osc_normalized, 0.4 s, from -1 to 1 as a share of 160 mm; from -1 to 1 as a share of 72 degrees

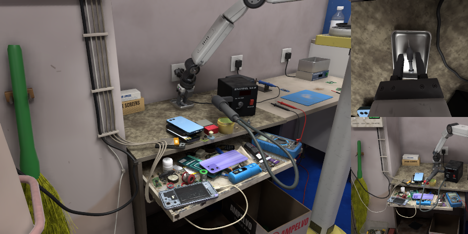R 454 -503 709, 3 -41 -91, -100 -7 0, 25. Camera 1062 466 1117, -47 -79 -39, -86 51 -2

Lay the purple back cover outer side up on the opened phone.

[-0.017, 0.163, 0.313, -0.004, 0.075, 0.110, 0.27]
